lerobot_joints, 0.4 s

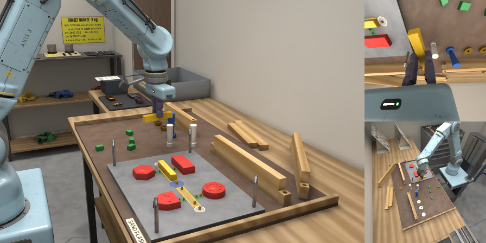R joints -3 23 14 108 -22 58 -3, 510 108 136, 0 0 -100, -13 99 0, 15. Torso joints 456. Base. Camera 162 -840 445, 39 86 -32, 91 -41 1
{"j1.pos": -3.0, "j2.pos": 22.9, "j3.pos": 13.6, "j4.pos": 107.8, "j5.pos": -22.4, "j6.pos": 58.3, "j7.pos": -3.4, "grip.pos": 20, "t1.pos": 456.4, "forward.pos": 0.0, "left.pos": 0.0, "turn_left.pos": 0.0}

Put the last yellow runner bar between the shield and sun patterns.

{"j1.pos": 1.6, "j2.pos": 20.3, "j3.pos": 4.4, "j4.pos": 111.6, "j5.pos": -16.8, "j6.pos": 56.5, "j7.pos": 14.2, "grip.pos": 0, "t1.pos": 456.4, "forward.pos": 0.0, "left.pos": 0.0, "turn_left.pos": 0.0}
